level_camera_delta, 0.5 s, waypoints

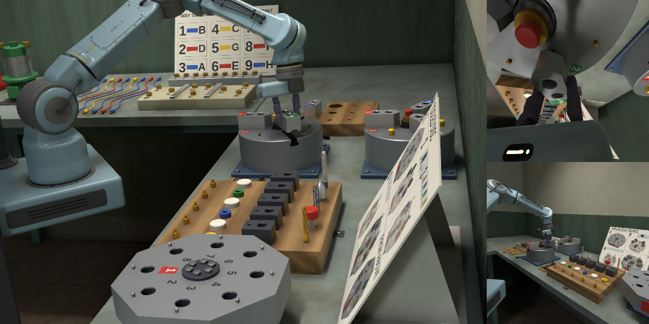R 80 485 1613, 5 98 -17, 96 0 28, 35. Base. Camera 622, -3 35 94, 100 9 0

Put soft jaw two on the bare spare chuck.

R499501500500500500465 B500500500
